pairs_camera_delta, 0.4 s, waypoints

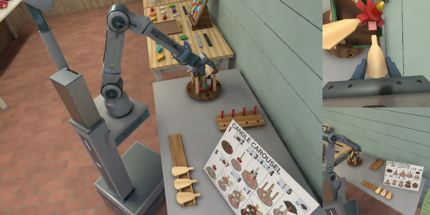R 261 -215 1342, 66 21 72, 66 -62 -42, 46. Base. Camera 1027, -14 -73 -67

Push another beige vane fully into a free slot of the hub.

position x=-4 y=-9 z=+10 rotation rx=-0.2 ry=+0.3 rz=+0.1 grip=-10 | base forward=+0 left=+0 turn_left=+0.0
